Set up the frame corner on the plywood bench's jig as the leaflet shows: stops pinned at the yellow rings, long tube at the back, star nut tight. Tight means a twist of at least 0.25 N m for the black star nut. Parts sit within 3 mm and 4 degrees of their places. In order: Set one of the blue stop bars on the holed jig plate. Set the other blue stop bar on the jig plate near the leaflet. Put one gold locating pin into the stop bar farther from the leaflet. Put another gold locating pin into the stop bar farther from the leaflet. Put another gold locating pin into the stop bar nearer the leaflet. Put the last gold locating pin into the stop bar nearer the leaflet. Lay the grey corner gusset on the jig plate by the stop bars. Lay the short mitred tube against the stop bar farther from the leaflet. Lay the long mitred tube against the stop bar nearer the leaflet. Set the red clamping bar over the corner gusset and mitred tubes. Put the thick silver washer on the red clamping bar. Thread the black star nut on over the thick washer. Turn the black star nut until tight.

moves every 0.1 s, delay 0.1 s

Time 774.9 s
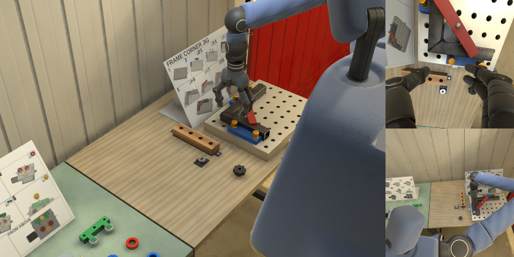C539 R534770612501600501574499433072t500446677i515540678m485540678e630649634

R469499464500535500500t500511500i500494500m500495500
R469499463500534500500t500512500i500494500m500494500e455495501
R469498463499534500500t500512500i500496500m500496500e456488499
R470499466499533501500t500513500e459492497
R474504468500530500500t500507498i500493498m500494498
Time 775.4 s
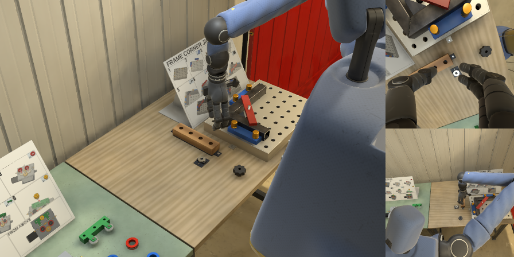C539 R519770595501600500525500403046t500461677i515530678m485530678e609645634

R479511474500524500500t500503500i500499500m500499500
R484520480499518501500t500502500i500501500
R490529488499512501500
R495535494500506501500e487522499
R498535497
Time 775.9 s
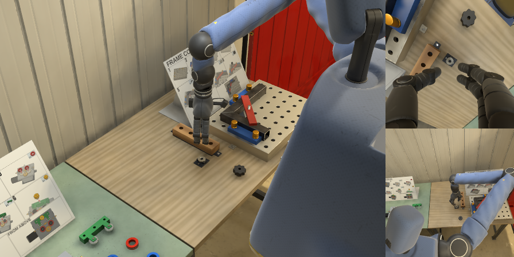C539 R508781583502600499483500401036t500470677i515528678m485528678e591653633

R499530498
R500520498
R501512498
hold
hold
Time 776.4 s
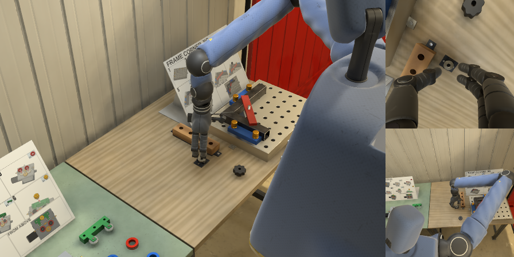C539 R507793582501600500483500401036t500470677i515528678m485528678e589659633

hold
R500499499
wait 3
R500501499
R501504499
R501508500
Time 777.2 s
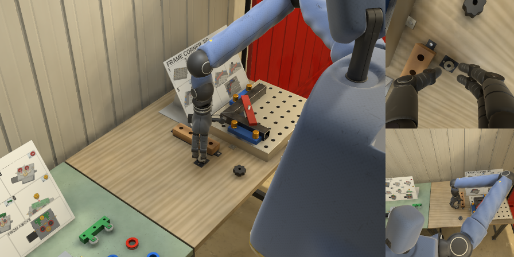C539 R508794583501600500483500401036t500470677i515528678m485528678e589661633

R501511500
R500512500500501500500
R501510499
R501507499
R500503499
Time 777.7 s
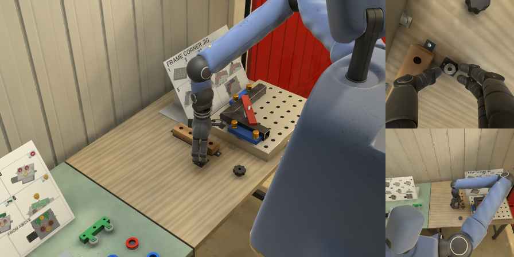C539 R508800583501600499482500402036t500470677i515528678m485528678e589664633

R500500499
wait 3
Rt500504500i500496500m500496500
Rt500505500i500495500m500495500
Rt500505500m500495500
Rt500505500i500495500m500495500
